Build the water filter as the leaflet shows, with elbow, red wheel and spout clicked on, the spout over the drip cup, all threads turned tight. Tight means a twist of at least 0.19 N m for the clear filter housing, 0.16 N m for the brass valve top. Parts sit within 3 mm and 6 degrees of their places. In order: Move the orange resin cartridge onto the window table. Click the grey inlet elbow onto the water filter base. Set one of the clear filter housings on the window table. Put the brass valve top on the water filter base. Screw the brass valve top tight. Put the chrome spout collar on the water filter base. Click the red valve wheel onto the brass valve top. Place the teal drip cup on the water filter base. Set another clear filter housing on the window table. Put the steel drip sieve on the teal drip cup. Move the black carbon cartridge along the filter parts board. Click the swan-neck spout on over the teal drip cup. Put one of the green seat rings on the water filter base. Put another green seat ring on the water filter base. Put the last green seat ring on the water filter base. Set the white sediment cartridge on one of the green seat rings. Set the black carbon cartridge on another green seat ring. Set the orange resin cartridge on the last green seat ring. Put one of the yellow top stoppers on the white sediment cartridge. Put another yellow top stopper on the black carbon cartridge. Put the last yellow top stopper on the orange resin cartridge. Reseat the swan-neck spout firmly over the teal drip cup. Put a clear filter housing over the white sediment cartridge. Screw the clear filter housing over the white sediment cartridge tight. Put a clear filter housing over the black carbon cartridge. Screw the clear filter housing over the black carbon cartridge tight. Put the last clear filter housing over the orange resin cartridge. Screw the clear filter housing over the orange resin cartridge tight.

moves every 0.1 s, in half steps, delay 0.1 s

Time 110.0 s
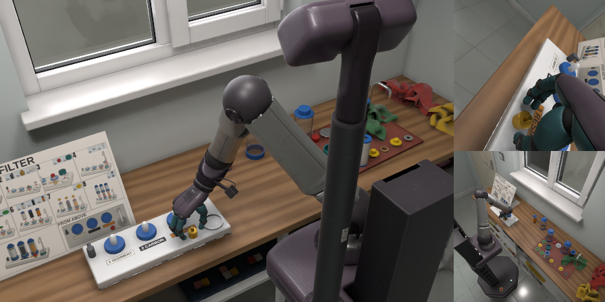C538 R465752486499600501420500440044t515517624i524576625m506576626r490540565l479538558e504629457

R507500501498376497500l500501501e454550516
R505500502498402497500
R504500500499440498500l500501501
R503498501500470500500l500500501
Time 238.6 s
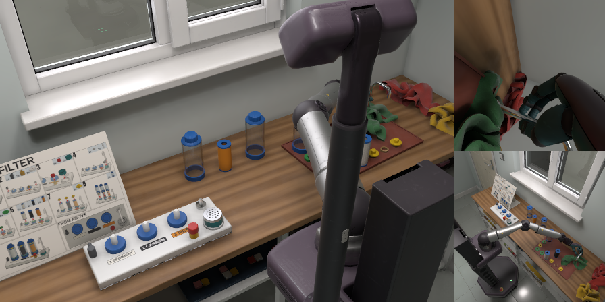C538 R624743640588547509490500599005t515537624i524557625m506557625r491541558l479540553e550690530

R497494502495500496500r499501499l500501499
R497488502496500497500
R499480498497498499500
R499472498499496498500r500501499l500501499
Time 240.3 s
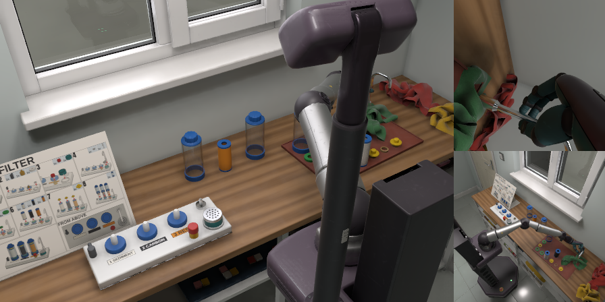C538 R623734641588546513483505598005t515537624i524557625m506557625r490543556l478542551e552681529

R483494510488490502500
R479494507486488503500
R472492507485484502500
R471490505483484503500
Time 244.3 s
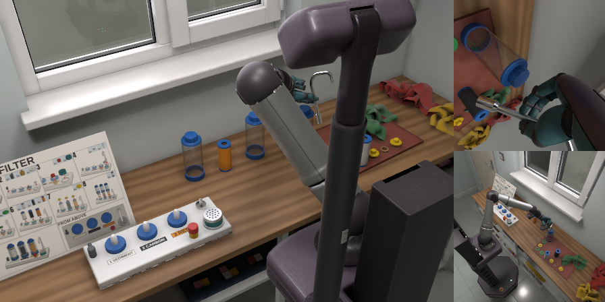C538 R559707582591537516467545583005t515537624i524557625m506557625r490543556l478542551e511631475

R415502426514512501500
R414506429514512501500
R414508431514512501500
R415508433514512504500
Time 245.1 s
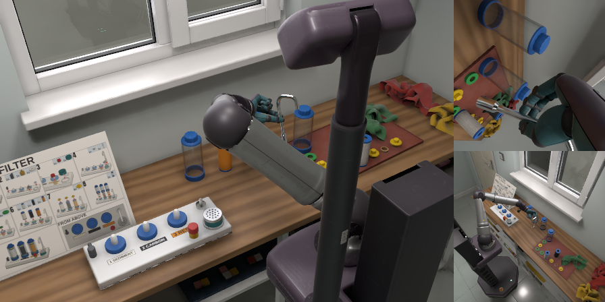C538 R527710556592538509479529593005t514536624i523557625m506557625r490543556l478542551e493640446

R412510437513512507500
R410510438513512507500
R410510438513512507500
R410512438513512507500
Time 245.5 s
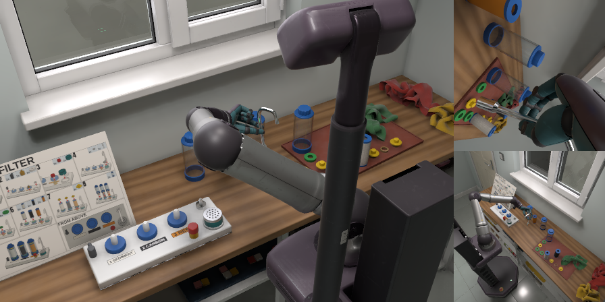C538 R514712546591540507484522596005t514536624i523557625m506557625r490543556l478542551e490644439

R410510438513514507500
R410510438512514505500
R410508438510514506500
R411508440510512506500
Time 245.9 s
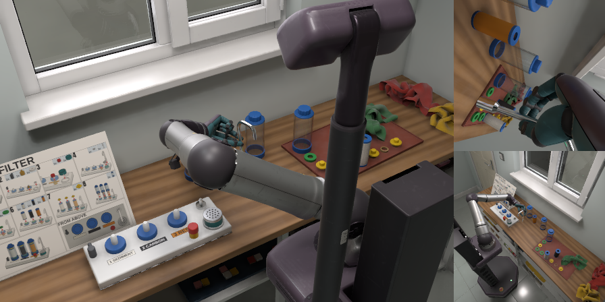C538 R498714535590543503490513599005t514536624i523557625m506557625r490543556l478542551e487650432

R414510440509512504500
R419514445508512502500
R425516448508510502500
R433520455508508502500
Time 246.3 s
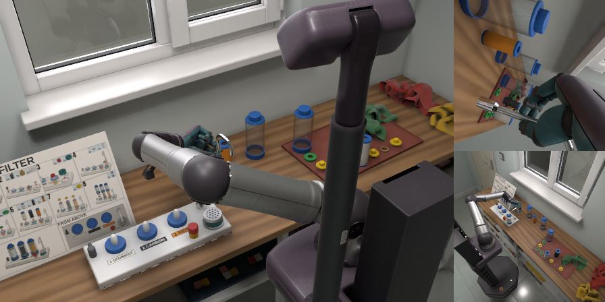C538 R482716525589546499497507600005t514536624i523557625m506557625r490543556l478542551e484656428

R445526460505508502500
R457532469
R468534479503504501500
R479532487
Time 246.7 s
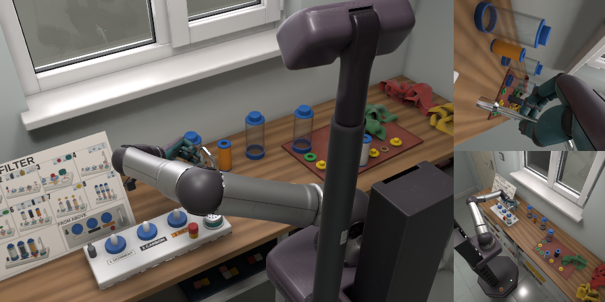C538 R471720518589546497502503600005t514536624i523557625m506557625r490543556l478542551e481662428

R488526491
R496518493
hold
hold
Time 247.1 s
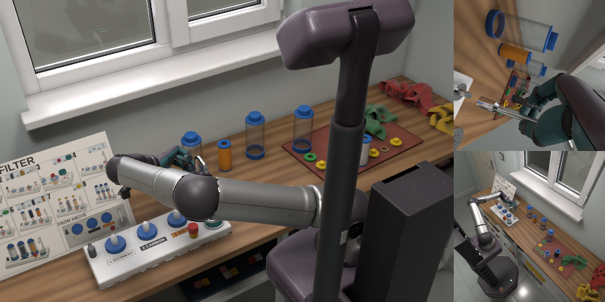C538 R468725516589546497502502600005t514536624i523557625m506557625r490543556l478542551e479666428

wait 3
R504498503
R505498502t501514495i499494498m500493497
hold
R504498500
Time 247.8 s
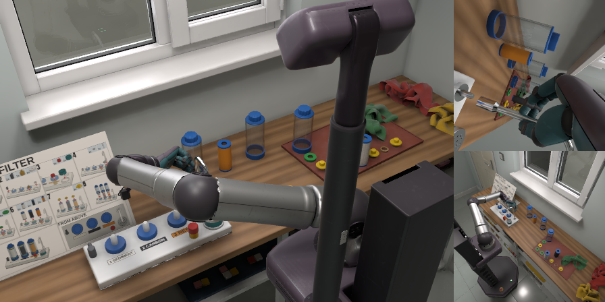C538 R468726516588547497502503600005t514536624i523557625m506557625r490543556l478542551e479667428

hold
hold
R502502499500496500500
R501506497503490501500
R500508496503486501500e501508474
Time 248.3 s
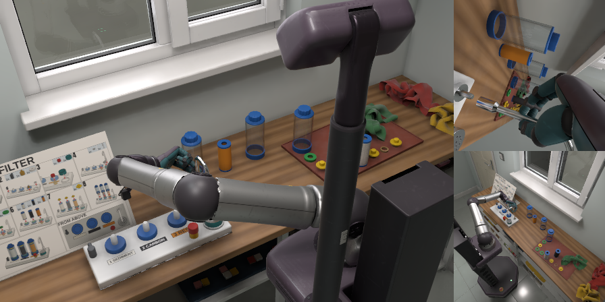C538 R468726516588547498501502600005t515537624i523557625m507557625r490543556l478542551e479666428

R501508497503486501500
hold
R502502499
hold
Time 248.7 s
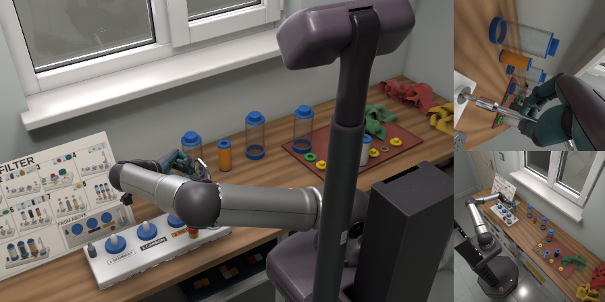C538 R468727516588547505494501600005t515537624i523557625m507557625r490543556l478542551e480667424

hold
R502500499
R502502499
hold
R502504499
R502504499
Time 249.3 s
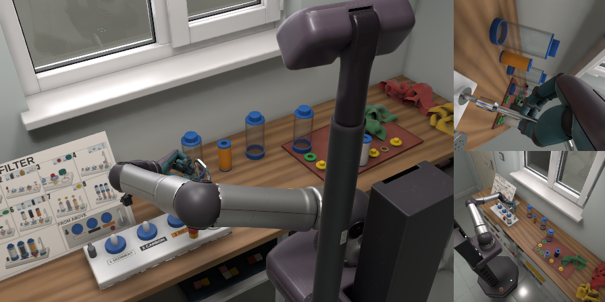C538 R468728516588547505494501600005t515537624i523557625m507557625r490543556l478542551e480667424

R502506499
R502506499
R503508498
R504506500
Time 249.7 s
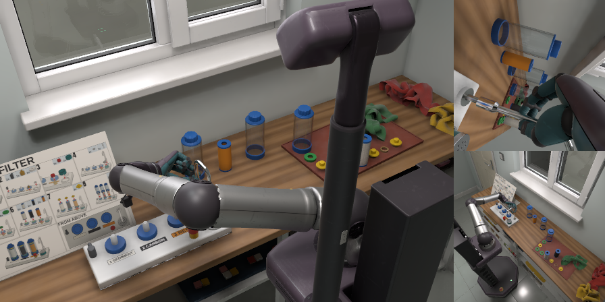C538 R468729516588547505494501600005t515537624i523557625m507557625r490543556l478542551e479668424

R504504500
R502502499
hold
hold
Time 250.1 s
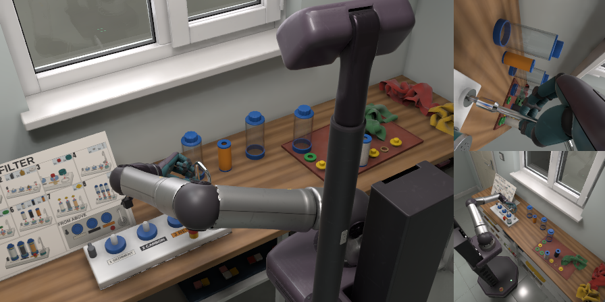C538 R468730516588547505494501600005t515537624i523557625m507557625r490543556l478542551e479669424

hold
R504506500500498500500
R503514498500496500500
R503518498503494501500t502514495
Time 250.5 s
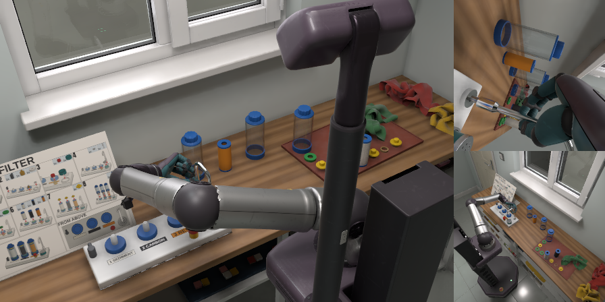C538 R468731516588547505494501600005t515537624i523557625m507557625r490543556l478542551e479669424

R503518498503494501500
R503512498
R503506498500498500500
hold
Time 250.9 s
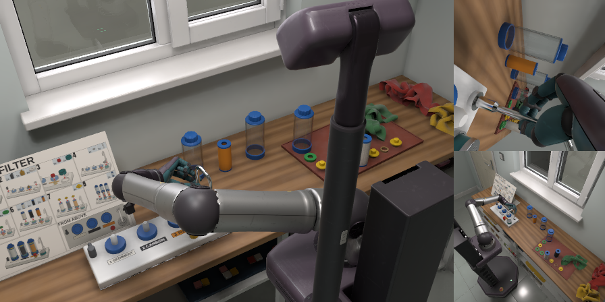C538 R468734516588547508491500600005t515537624i523557625m507557625r490543556l478542551e479670423

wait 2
Rt501510496i499495498m499494497
R503496501t500504499i500498499m500498499
Rt500499500i500501500m500501500
R502494499t500497500i500504500m500504500
R495488498t500496500i500505500m500505500
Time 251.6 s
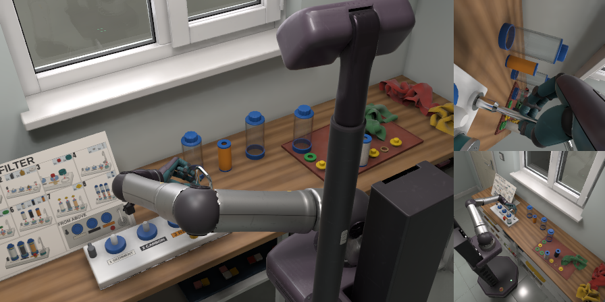C538 R468734516588547508490500600008t515535624i523558625m507558625r490543556l478542551e479670422

R485482497t500491500i500510500m500509500r500500503l500498504
R473476497t500493500i500507500r500499504l500499503
R468472495m499505500r500498507l501498506
R468472495r500499504
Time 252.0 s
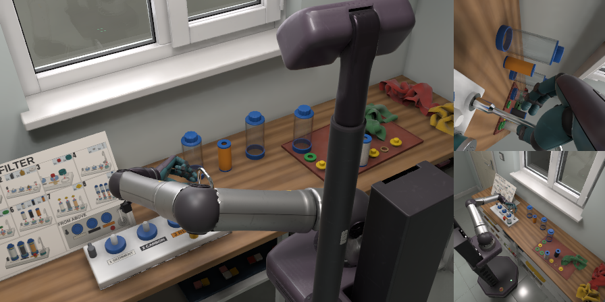C538 R465732516588547508490500600023t515528624i523566625m507566625r490542558l478540553e479670423

R473474497r500500504l500500503
Rr500500502l500500502
R493490499r500500502l500500502
Rr500500502
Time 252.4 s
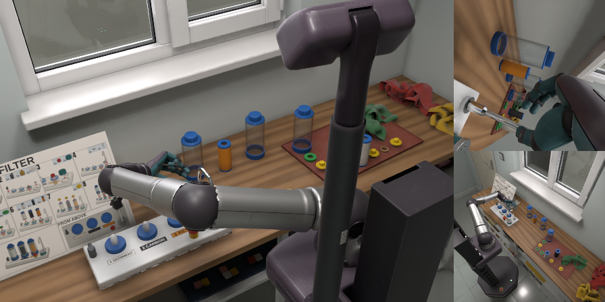C538 R460728515588547508490500600026t515526624i523567625m506568625r490541564l478540558e479670425

R502498499r500500502
Rr500499501
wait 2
R504482500499502503500t500497500i500503500m500502500
R506462499499506507500
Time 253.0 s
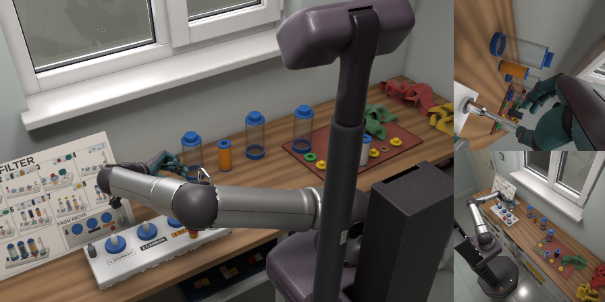C538 R460727515588547508490500600026t515526624i523567625m506568625r490540566l478539559e479670425

R509438500500512512500
R511424499500516516500
R514420497500522521500
R517426497500528525500
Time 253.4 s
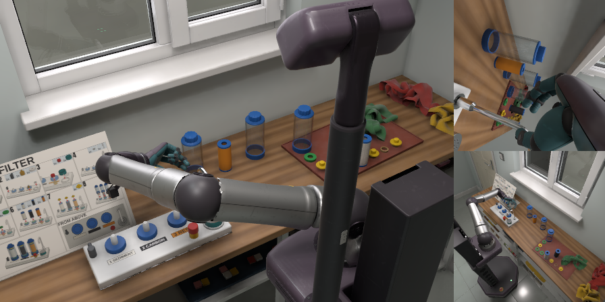C538 R461718515585553502497500600031t515523624i523570625m506570625r490540566l478539559e481662427

R519440496502532529500
R520454498503532530500
R521464497505534529500
R521470497506534531500
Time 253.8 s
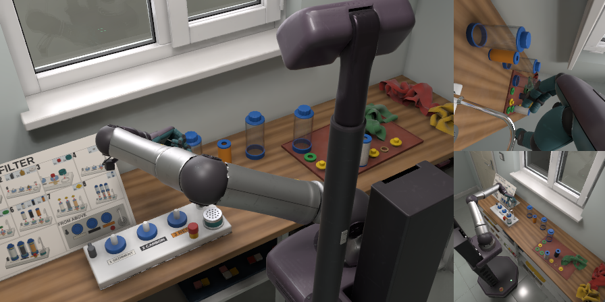C538 R462709514576565490513500599031t515523624i523570625m506570625r490540566l478539559e484656430

R522476494508534530500
R522478494510534531500
R522480494512534530500
R521482493512534530500e514482492
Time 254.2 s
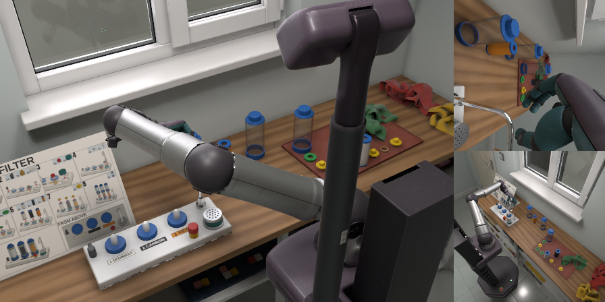C538 R465705513559578479533500594031t515523624i523570625m506570625r490540566l478539559e487650431

R521484493514534529500e514484488
R523486492516534528500
R524486494517534527500
R523488492518534524500
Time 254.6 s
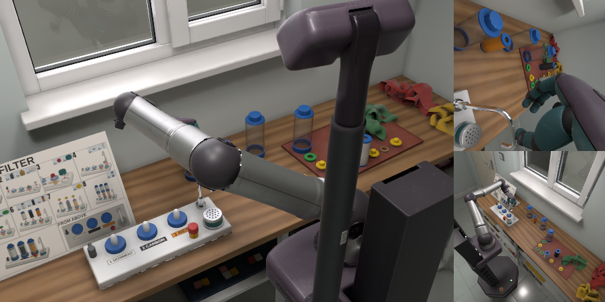C538 R468703512538590476553500584031t515523624i523570625m506570625r490540566l478539559e490645428

R521490493520534523500
R520490491520534523500
R522490490523534524500
R522490490523534521500
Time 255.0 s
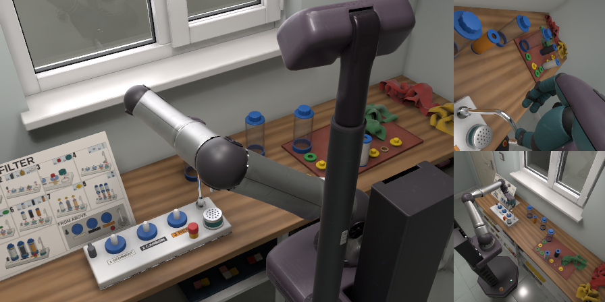C538 R471701511520596481570500572031t515523624i523570625m506570625r490540566l478539559e493643424

R522492490525534520500
R519494489523532517500
R517504490519528514500
R514514492518522511500
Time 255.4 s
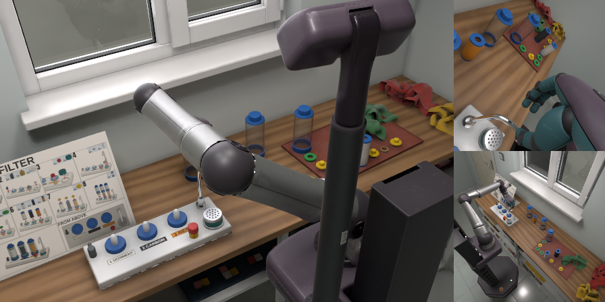C538 R473701509505600493582500557031t515523624i523570625m506570625r490540566l478539559e495643419

R510520494514516508500
R507520496509510504500
R506514499
R504508500501502502500
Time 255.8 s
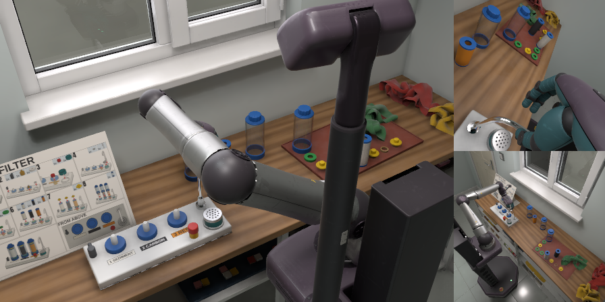C538 R474703509501600499587500549031t515523624i523570625m506570625r490540566l478539559e495644416

hold
hold
hold
R507506492t500505500i500496500m500496500
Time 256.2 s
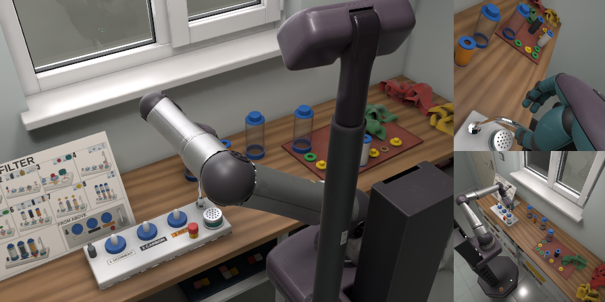C538 R474705509500600500588500548031t515523624i523570625m506570625r490540566l478539559e495645416

R510514485500502500500
R509526483m500496500
R506532490i501500500m500499500
R503532496t501506499i500498500m500498500r500500499l501500499
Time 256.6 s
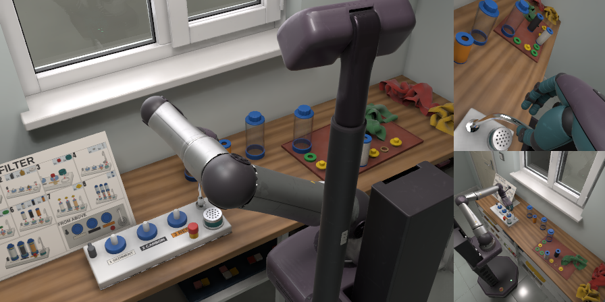C538 R475708507500600500588500548023t515528624i523566625m506566625r490540566l478539559e495645414

R503528498t500501500i500499500m500499500r500501500l501500500
R503518498t501507498i499496499m500497499r500500499l500500499
Rt500501500i500499500m500499500r500500501l500500501
R502502499t500498501m500501501
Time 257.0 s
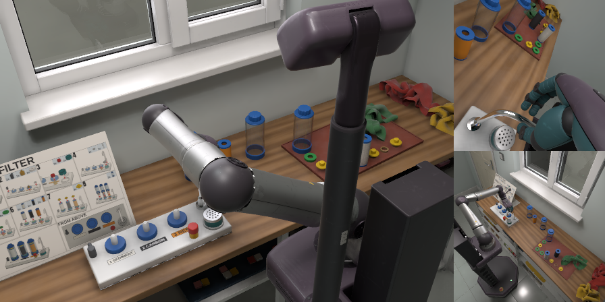C538 R475712507500600500588500548016t516533623i523564625m506564624r490540565l479539558e494647414

hold
hold
hold
R503498501t500505500i500496500m500494500
hold
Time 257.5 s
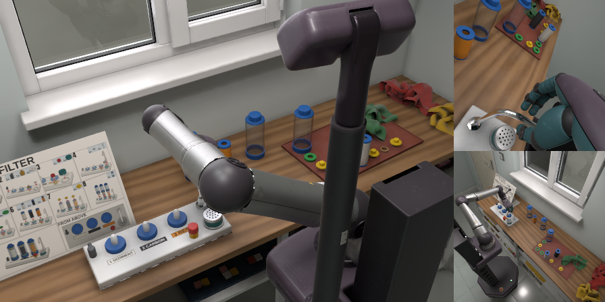C538 R475713507500600500588500548020t515530624i524564625m506565626r490540566l479539559e494647414

Rt500505500m500494500
R503498501t500505500i500496501m500494500
Rt499504500i500496501m500494500
Rt499505500i500495500m500494500
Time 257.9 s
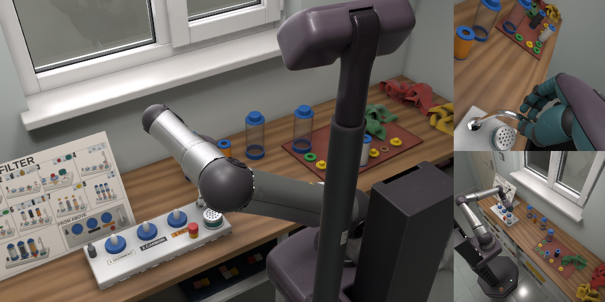C538 R475712507500600500588500548007t516536625i524560626m506557626r490540566l479539559e494647414

Rt500505499i500493499m500495499
Rt500502499i500497499m500498499
Rt501508497i499496498m500496497r500500499l500500499
Rt501509497m500495497r500500498
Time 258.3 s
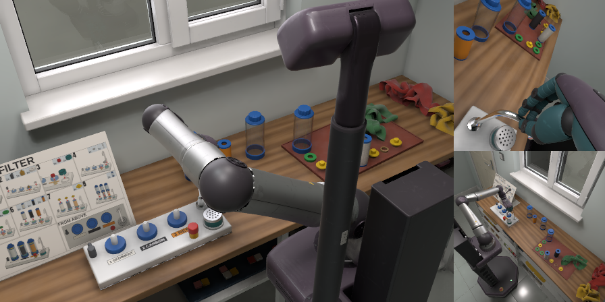C538 R475712507500600500588500548001t515538625i524554625m506553626r490540566l479539559e494647414

Ri499497499m500495498l500500498
Rr500500498
hold
hold
R501500502
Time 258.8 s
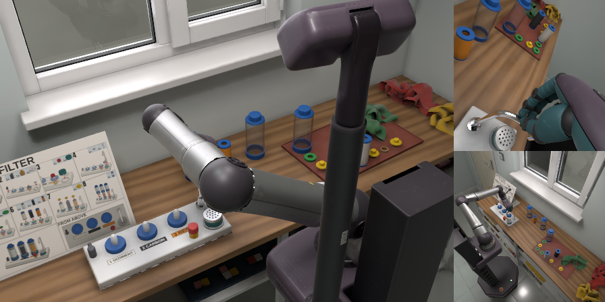C538 R475712507500600500588500548000t515541623i523552624m507552625r490540564l479539557e494647414

R500500504
R498502508
R498504508
R498508508
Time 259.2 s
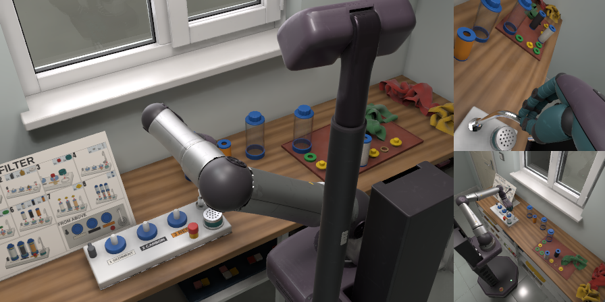C538 R475712508500600500588500548000t515541623i523552624m507552625r490540564l479539557e494647415

R500510504
R502516503
R501518502
R501522502
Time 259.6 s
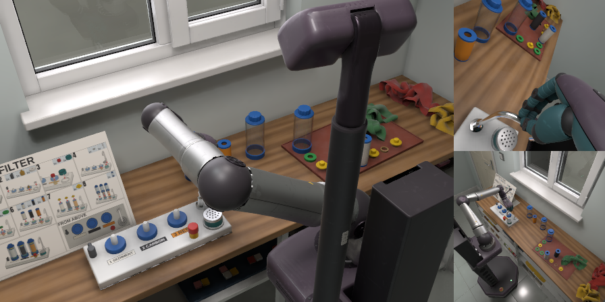C538 R475712508500600500588500548000t514541623i523552624m507553625r490540564l479539557e493647416

R501524502
hold
R503524501
Rt502507498i500498500m499495498r500501499l500500499
Rt502509497i500498499m499494497
hold
Rt502507498m499495498r500500499
R502522499i500499500
